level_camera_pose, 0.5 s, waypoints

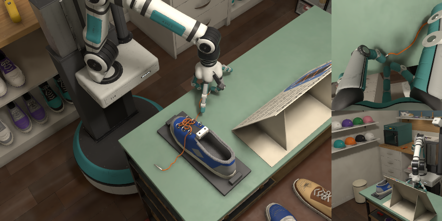R 76 1096 877, 1 100 -1, -84 2 54, 17, tips 0 -16 133, 113 -36 129, 9 13 132, -10 14 132, -113 -36 129. Base. Camera 1114, -7 81 58, 100 8 0
R519774469501600499416502554017t500500500i500500500m500500500r500500500l500500500 B500500500

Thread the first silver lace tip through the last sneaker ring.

R519778467500600500417500555017t500500501m500501500
